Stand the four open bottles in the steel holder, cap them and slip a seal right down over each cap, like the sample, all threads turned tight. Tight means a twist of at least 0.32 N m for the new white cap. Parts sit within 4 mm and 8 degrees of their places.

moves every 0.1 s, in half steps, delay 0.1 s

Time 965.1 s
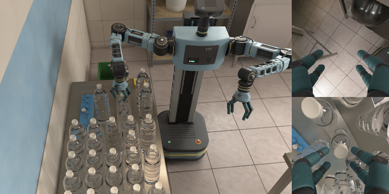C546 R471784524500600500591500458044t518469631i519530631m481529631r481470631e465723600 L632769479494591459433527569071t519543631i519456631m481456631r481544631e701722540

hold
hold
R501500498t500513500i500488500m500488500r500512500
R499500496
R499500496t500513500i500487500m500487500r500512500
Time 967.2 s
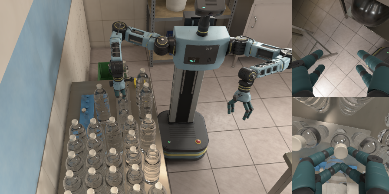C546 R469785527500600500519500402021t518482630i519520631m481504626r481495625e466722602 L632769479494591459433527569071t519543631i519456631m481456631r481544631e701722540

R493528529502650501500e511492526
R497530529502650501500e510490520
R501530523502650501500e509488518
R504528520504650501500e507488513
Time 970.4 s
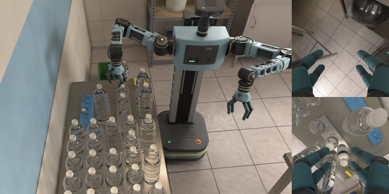C546 R465762532494600497415497552044t518470631i519530631m481530631r481471631e469719609 L632769479494591459433527569071t519543631i519456631m481456631r481544631e701721540

R335460513505438506500
R331486512505444504500
R333510512505448504500
R345544514506450502500
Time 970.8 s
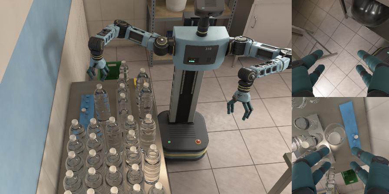C546 R436754534494600496401494514044t518470631i519530631m481530631r481470631e468720605 L632769479494591459433527569071t519543631i519456631m481456631r481544631e701722540

R362574518506452502500
R387604521506452502500
R411622524504454501500
R431634527504456501500
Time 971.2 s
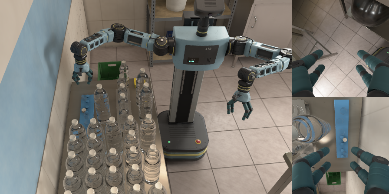C546 R416764535496600497401495490044t518470631i519530631m481530631r481470631e465722597 L631769479494591459433527569071t519543631i519456631m481456631r481544631e701722540

R445638527504458501500
R458640527504462501500
R467640525504464499500
R475640526503466499500
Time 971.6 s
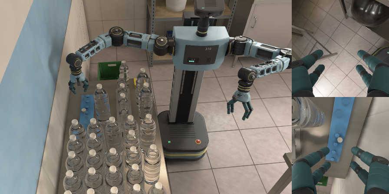C546 R406788539497600498407497465044t518470631i519530631m481530631r481470631e463725593 L632769479494591459433527569071t519543631i519456631m481456631r481544631e701722540

R481640526503466499500
R486634525503470499500
R491622522503472499500
R492596518502478501500
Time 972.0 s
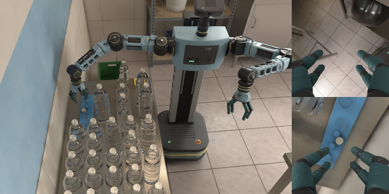C546 R402811543500600500414500448044t518470631i519530631m481530631r481470631e462730586 L632769479494591459433527569071t519543631i519456631m481456631r481544631e701722540

R494566513500484500500
R497536510
hold
hold
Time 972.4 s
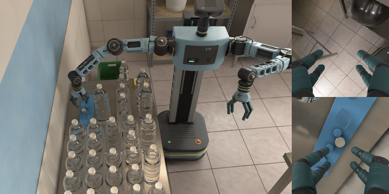C546 R401822545500600500419500441044t518470631i519530631m481530631r481470631e462734579 L631769479494591459433527569071t519543631i519456631m481456631r481544631e701722540

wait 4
R502498501
hold
R504498501
hold
hold
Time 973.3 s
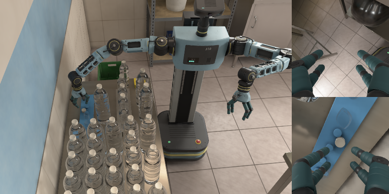C546 R401823545500600500419500441044t518470631i519530631m481530631r481470631e462735579 L632769479494591459433527569071t519543631i519456631m481456631r481544631e701722540

R502498501
hold
R502504501500502500500t500502500i500496500m500496500r500504500
R501514503500504500500t500510498i500484496m500484496r500516496
R501526503500508500500t500503500i500494499m500494499r500506499
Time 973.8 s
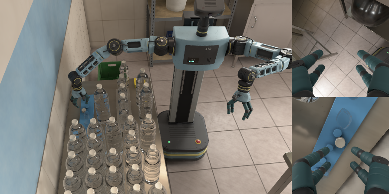C546 R401823545500600500419500441043t518470631i519530631m481529631r481470631e462735579 L632769479494591459433527569071t519543631i519456631m481456631r481544631e701722540

R499538502499508502500t500512497i500482495m500482495r500518495
R499546502t500497501i500506502m500506502r500494502
R499546502499504502500
R501542503i500510503
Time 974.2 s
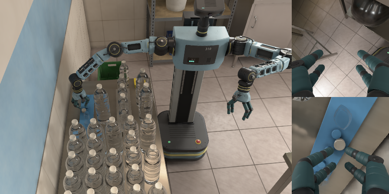C546 R401828545500600500417500444020t518480629i519516628m481516628r481484628e462737575 L632769479494591459433527569071t519543631i519456631m481456631r481544631e701722540

R502536501
R503526503
R504516501m500501500
hold
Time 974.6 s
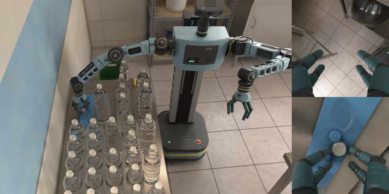C546 R401835544500600500416500445036t518474631i519526631m481526631r481474631e463742570 L632769479494591459433527569071t519543631i519456631m481456631r481544631e701722540

R502500501
hold
hold
Rt500505500i500494500m500494500r500506500
Rt500511500i500488500m500488500r500512500
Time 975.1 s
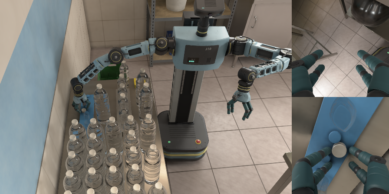C546 R401836544500600500416500445036t518474631i519526631m481526631r481474631e463743569 L632769479494591459433527569071t519543631i519456631m481456631r481544631e701722540

Rt500511500m500488500
Rt500503499i500494498m500494498r500506498
Rt500511495i500479491m500483492r500516492
Rt500521489i500466480m500472483r500528483
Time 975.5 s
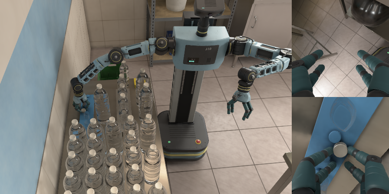C546 R401836545500600500416500445025t518480632i519521632m481516631r481484631e463743569 L632769479494591459433527569071t519543631i519456631m481456631r481544631e701722540

R501496503t500525487i500462477m500469480r500531480
R501482503t500527487i500461476m500476484r500524485
R503464499500498500500m500478486
R505432485499490502500t500526488r500522486
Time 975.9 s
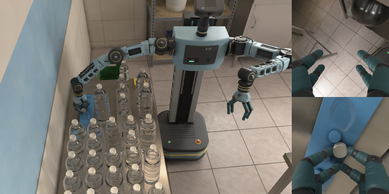C546 R401836545500600500417500445022t518481629i519519631m481505625r481495625e463742570 L631769479494591459433527569071t519543631i519456631m481456631r481544631e701722540

R503408465499474504500
R501400423494444511500
R500408380494416519500
R511414352495400523500
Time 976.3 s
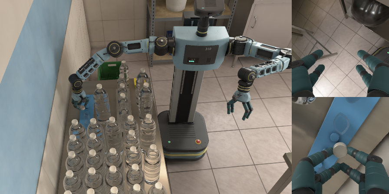C546 R401824540498600499424498435022t518481630i519519631m481505626r481495625e462736576 L632769479494591459433527569071t519543631i519456631m481456631r481544631e701722540

R524416342497396524500
R549410350499406523500
R571404361500418521500
R593400376501432517500
